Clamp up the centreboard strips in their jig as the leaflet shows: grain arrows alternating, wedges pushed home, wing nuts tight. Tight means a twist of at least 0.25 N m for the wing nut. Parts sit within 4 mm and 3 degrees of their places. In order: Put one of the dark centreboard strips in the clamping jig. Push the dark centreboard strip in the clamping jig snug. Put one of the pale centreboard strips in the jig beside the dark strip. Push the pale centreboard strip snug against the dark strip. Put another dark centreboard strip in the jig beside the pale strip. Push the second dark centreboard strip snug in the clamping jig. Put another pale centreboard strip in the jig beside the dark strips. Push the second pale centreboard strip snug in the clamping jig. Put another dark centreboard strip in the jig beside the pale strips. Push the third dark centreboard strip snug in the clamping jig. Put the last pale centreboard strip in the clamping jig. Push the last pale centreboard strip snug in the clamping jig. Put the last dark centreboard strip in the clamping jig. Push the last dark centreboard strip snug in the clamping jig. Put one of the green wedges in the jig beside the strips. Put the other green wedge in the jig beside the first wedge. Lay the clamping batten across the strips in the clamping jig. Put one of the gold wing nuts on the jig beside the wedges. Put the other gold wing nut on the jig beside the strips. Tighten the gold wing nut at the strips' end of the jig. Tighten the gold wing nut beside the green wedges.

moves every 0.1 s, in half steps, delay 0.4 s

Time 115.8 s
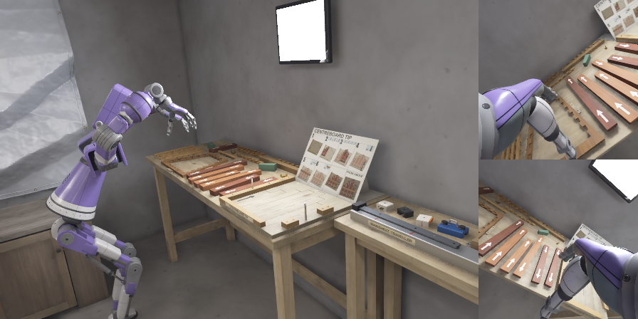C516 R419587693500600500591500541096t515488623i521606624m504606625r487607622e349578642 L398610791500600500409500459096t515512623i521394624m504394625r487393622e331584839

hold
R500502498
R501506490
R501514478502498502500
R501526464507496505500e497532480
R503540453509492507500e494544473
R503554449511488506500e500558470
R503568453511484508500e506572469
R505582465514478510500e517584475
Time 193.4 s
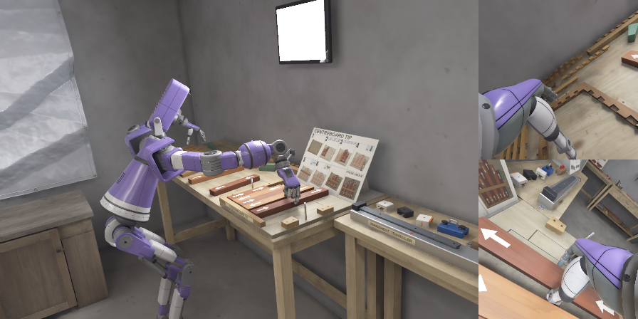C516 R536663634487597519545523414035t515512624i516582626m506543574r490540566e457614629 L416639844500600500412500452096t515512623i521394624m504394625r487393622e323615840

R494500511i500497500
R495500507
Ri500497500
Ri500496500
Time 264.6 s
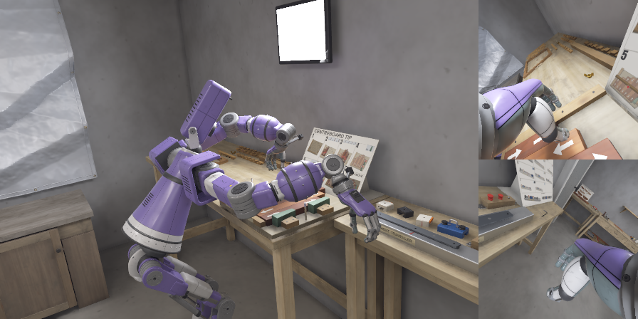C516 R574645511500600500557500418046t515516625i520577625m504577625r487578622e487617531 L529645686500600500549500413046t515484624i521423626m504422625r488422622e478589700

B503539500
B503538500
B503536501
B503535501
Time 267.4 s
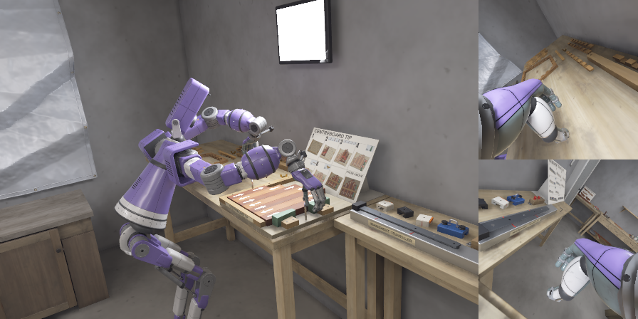C516 R549646572500600500559500419044t515517625i521576626m504576625r487577622e461617588 L501645746500600500549500413046t515484624i521423626m504422625r488422622e452589760

R497506644502472502500 L411490610e407482596
R497504646502472502500 L411488612e398490592
R497504644502472502500 L411490614e393500584
R497504644500470500500 L409492614e388516581
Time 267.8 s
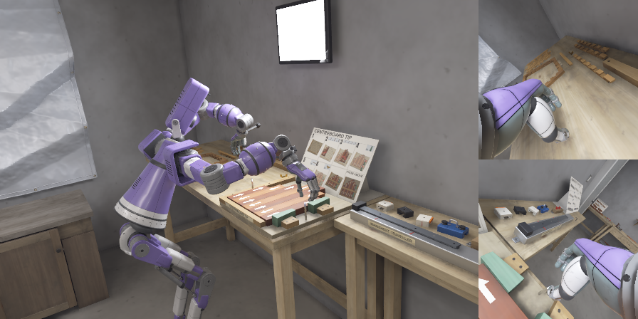C516 R548646598500600499572499431041t515519625i521575626m504575625r487576622e461617588 L484643766501600500549500413046t515484624i521423626m504422625r488422622e438579779

R497502644500470500500 L409490612
R495504646500472500500 L411490610
R497504644502472502500 L420490601
R497506644502472502500e566492563 L430492587e407544540
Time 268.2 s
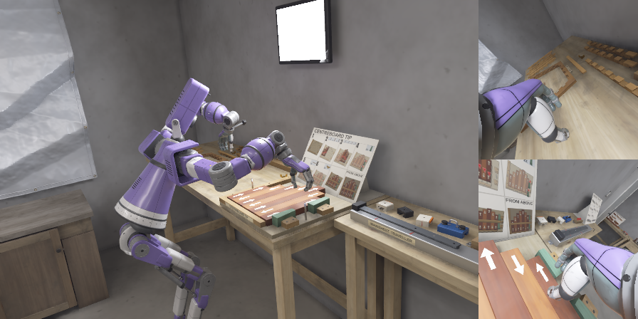C516 R547647627500600500584500446041t515519625i521575626m504575625r487576622e468617592 L466641789501600500549500413046t515484624i521423626m504422625r488422622e418577798

R498504642502472500500 L451496564e433540528
R497502644500472500500 L466498543e456524515
R496504642500472500500 L483498521e479508505
R496506640500472500500
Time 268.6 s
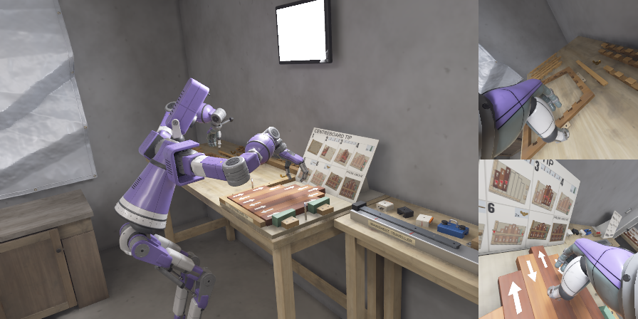C516 R546648657500600500594500465041t515519625i521575626m504575625r487576622e481616602 L449639810501600500549499413046t515484624i521423626m504422625r488422622e394583812

R496506640502472500500 L500500500
R496504640502472500500
R496502642502472498500
R496504642500472498500e528496609
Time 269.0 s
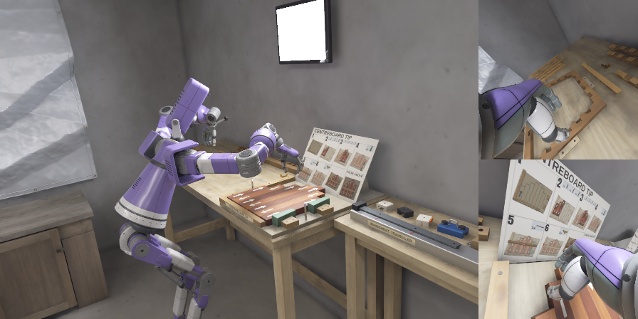C516 R546649686500600500599500484041t515519625i521575626m504575625r487576622e494615618 L443639818500600500549500413046t515484624i521423626m504422625r488422622e383588815

R497504644500472500500e518490613
R497502644500472500500e510494614
R497500646502472500500e501496615
R496510642502472498500e495506616
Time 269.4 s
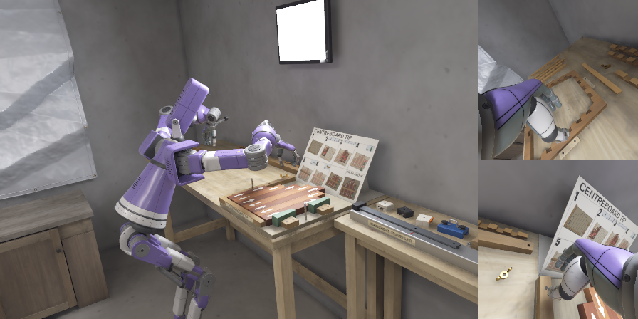C516 R545649715500600500600500503041t515519625i521575626m504575625r487576622e503615638 L443639818500600500549500413046t515484624i521423626m504422625r488422622e384588815

R498500642504472497500e482496616
R496508638502472498500e473500621
R497502632502474498500e463498619
R497516620500476498500e454504616
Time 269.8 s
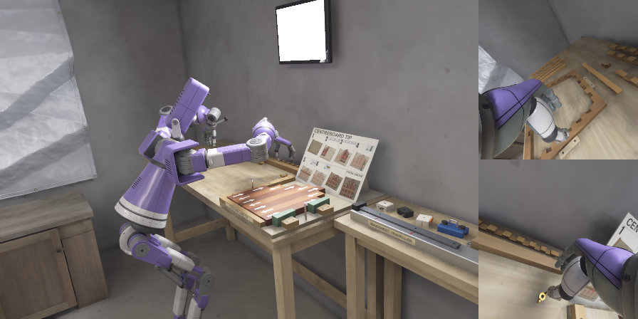C516 R544650745499600499597501523041t515519625i521575626m504575625r487576622e506614663 L443639818500600500550500413046t515484624i521423626m504422625r488422622e384588815

R500520585502484498500
R501526548504490497500
R504538516
R505540503
